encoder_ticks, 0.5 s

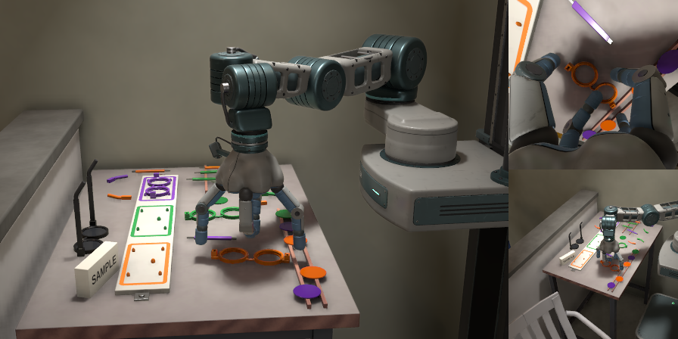R joints 86 -124 85 5 -69 90 -59, 426 199 39, 0 0 -100, -97 25 0, 147, tips 0 -83 157, 52 0 158, 0 83 157, 8 0 142. Torso joints 565. Base. Camera 540 1222 494, -11 -94 -31, -99 12 0
3024,639,3012,2108,1267,3073,1376,147,0,-83,157,52,0,158,0,83,157,8,0,142,565,0,0,2048

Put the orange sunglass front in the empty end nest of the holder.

3021,641,3050,2069,1266,3073,1378,145,0,-79,157,52,0,158,0,81,157,8,0,142,565,0,0,2048
